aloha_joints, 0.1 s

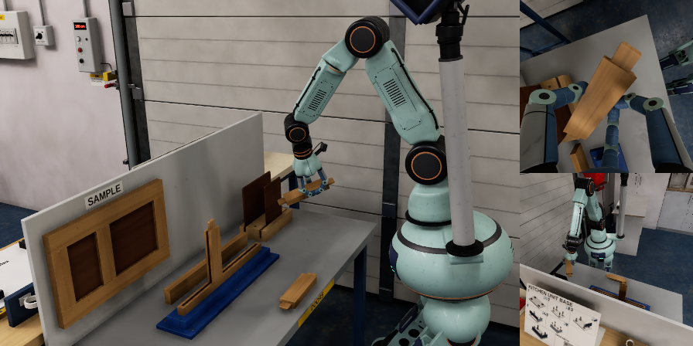R joints 15 15 125 -31 40 -103, 318 -186 161, -16 -34 -93, -42 88 -25, 32, tips 0 -37 146, 6 17 139, -6 17 139. Torso joints 273. Base. Camera 135 1544 839, 19 -92 -33, -98 -19 -4
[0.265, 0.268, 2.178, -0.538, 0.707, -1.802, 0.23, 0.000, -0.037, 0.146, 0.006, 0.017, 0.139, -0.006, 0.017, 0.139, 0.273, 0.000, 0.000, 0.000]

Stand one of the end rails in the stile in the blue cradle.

[0.184, 0.255, 2.175, -0.647, 0.772, -1.785, 0.12, 0.000, 0.002, 0.127, -0.009, -0.005, 0.123, 0.010, -0.005, 0.123, 0.273, 0.000, 0.000, 0.000]
